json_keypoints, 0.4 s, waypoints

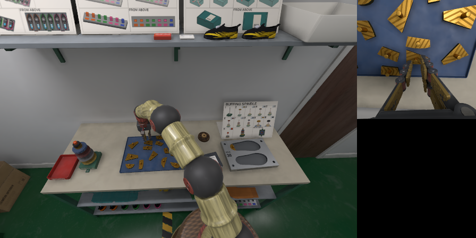R 750 199 68, 0 0 -100, 17 99 0, 21. Base. Camera 59 171 949, 67 -21 -72, -30 -95 0
{"arm": {"points": [750.7, 199.1, 188.2, 746.9, 179.1, 68.2, 753.9, 219.1, 68.2]}, "base": [0.0, 0.0, 0.000]}

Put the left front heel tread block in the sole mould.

{"arm": {"points": [751.1, 196.7, 165.6, 747.2, 176.7, 45.6, 754.3, 216.8, 45.6]}, "base": [0.2, 0.1, 0.000]}
